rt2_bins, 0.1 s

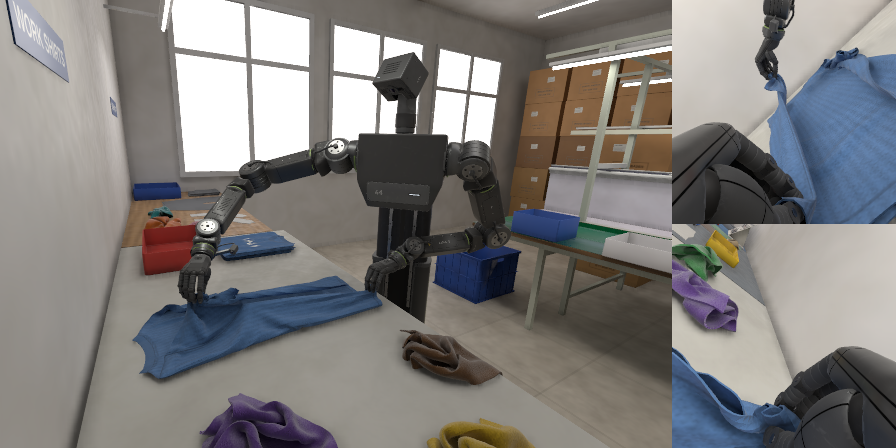R 530 -427 113, 31 14 -94, 86 39 35, 1, tips 14 37 102, 18 50 105, 3 50 105, -11 45 103, -24 47 92. L 162 -63 51, 32 -28 -91, -69 59 -42, 0, tips 13 -37 102, 17 -46 106, 3 -45 104, -10 -41 102, -23 -42 92. Base. Camera 1142 157 514, -92 -32 -24, -34 94 3

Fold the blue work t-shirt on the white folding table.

0 124 123 121 128 126 126 255 128 128 128 128 128 128 128 128 128 128 128 128 128 128 128 127 126 126 128 128 128 255 128 128 128 128 128 128 128 128 128 128 128 128 128 128 128 128 128 128
